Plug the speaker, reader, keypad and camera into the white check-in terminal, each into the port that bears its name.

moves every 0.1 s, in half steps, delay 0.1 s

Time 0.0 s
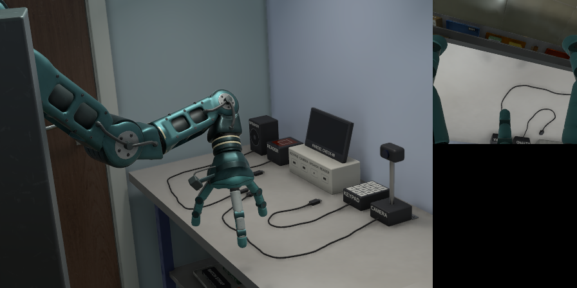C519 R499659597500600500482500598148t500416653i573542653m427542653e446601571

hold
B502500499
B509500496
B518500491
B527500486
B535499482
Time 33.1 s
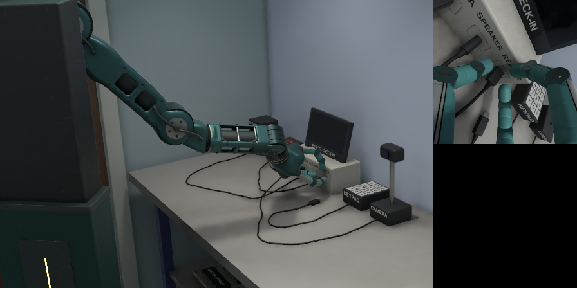C519 R558680719577552538562457434033t500474653i520512652m478513653e463627667

R453474455500494500500t500501500i502501501
R452494436502490499500i494497499
R456516423502488499500i493496498
R461528420502486499500i495497498
R466528427502486496500
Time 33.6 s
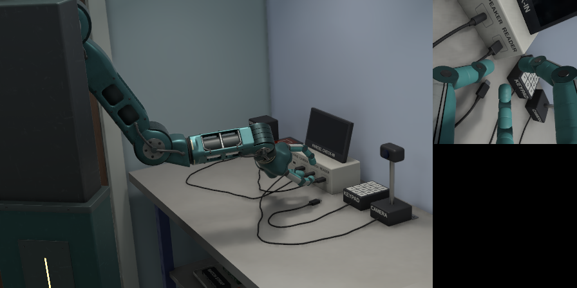C519 R547678704574551544567457439034t500475653i523513653m478512652e451635658

R473522446501490497500
R482514462500494500500
R491506482500496500500
hold
R500502500
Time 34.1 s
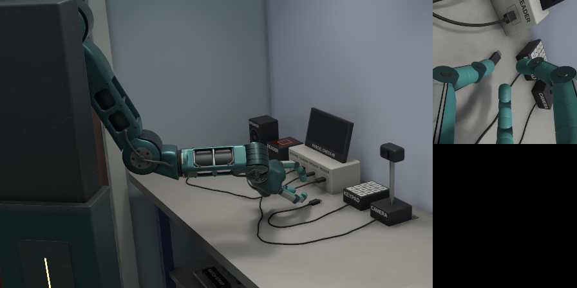C519 R542682694571550550570457443033t500475653i522513652m478512652e448636654

hold
R503502501
R513508508
R524516518
R537524526
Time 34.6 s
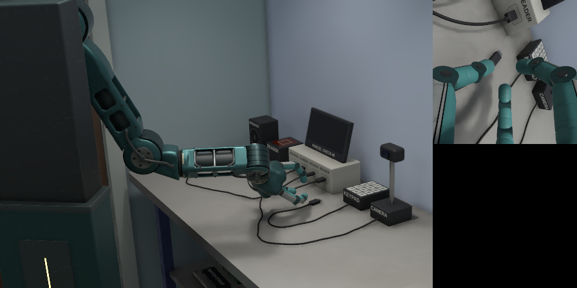C519 R544683695571550550570457443033t500475653i522513652m478512652e451634654

R540530528
R536530524
R527530518498502501500
R514524510
R506520506t500503500i498499500m502499500
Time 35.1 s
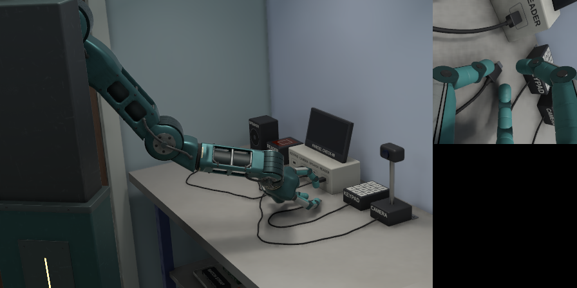C519 R552691701571550549570457443033t500475653i522513652m478512652e464627657

R502518503t500509500i494496500m507496500
R503516501t500512500i490495500m510494500
R500516500t500505500i490494500
R498512501t500501499i499499499m501500499
Rt500505497i497498497m505497496
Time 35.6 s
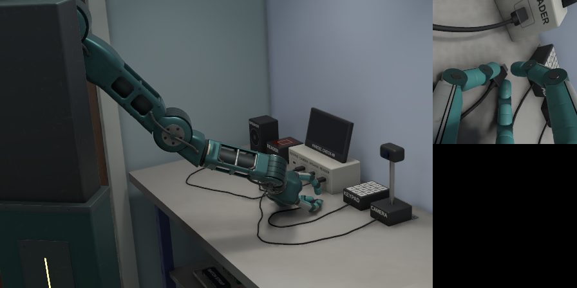C519 R553693701572549549569456443015t500484653i513507652m485508653e467624658

Rt500509495i493496494m510494493
Rt500510495i492495494m511493493
Ri494497496
Ri498499499
hold
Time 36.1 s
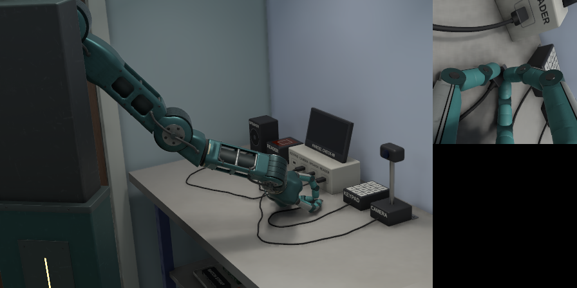C519 R553693701572550549569456443009t500484652i505503646m486508651e467625658

hold
R494494506
R493474512
R492450517
R487436521500502500500t500506497i504502502m507496497
R480438535500504500500t500503499i507504504m503498499
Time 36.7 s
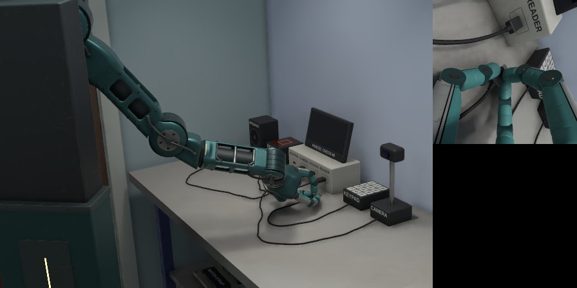C519 R552687704571551549570457443009t500484652i505503646m486508651e460630659

R475448553
R470468570500504500500
R466486583500504500500t500504498
R462498588500504500500
R461500589500504500500
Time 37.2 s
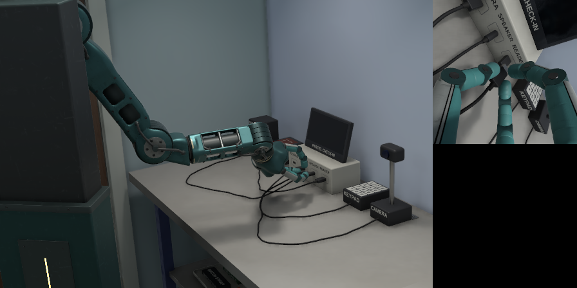C519 R545677720573551546568457441015t500484652i512507650m485509652e451634665

R459500590500504500500
R461498589500504500500
R462502588500504500500
R469506583500504500500
R486516569
